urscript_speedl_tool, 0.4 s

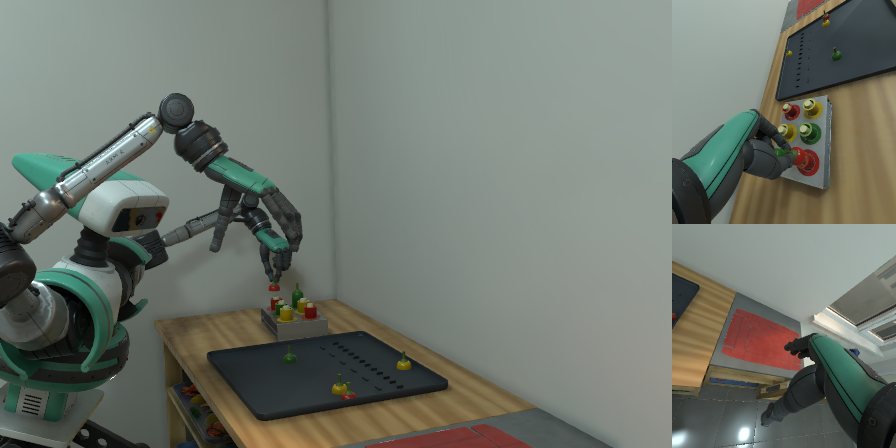R -127 187 1194, 0 100 0, 100 0 3, 96, tips 15 -12 123, 21 106 124, 4 106 125, -13 107 122, -28 104 102. L -183 442 2195, 0 100 -1, -78 0 62, 0, tips 15 -36 124, 16 -55 125, 7 -43 69, -9 -41 61, -21 -40 55. Base. Camera 579, 0 13 99, 100 3 0

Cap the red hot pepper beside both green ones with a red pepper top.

speedl(in_tool([0.000, 0.000, 0.000, 0.00, 0.00, 0.00]), a=5) # right
rq_move(0) # right
set_thumb([0.000, 0.000, 0.000]) # right
set_index([0.000, 0.000, 0.000]) # right
set_middle([0.000, 0.000, 0.000]) # right
set_ring([0.000, 0.000, 0.000]) # right
set_little([0.000, 0.000, 0.000]) # right
speedl(in_tool([-0.006, 0.004, 0.006, 0.01, 0.00, -0.02]), a=5) # left
rq_move(254) # left
set_thumb([0.000, 0.000, 0.000]) # left
set_index([0.000, 0.000, 0.000]) # left
set_middle([0.000, 0.000, 0.000]) # left
set_ring([0.000, 0.000, 0.000]) # left
set_little([0.000, 0.000, 0.000]) # left
set_base([0.000, 0.000, 0.000])
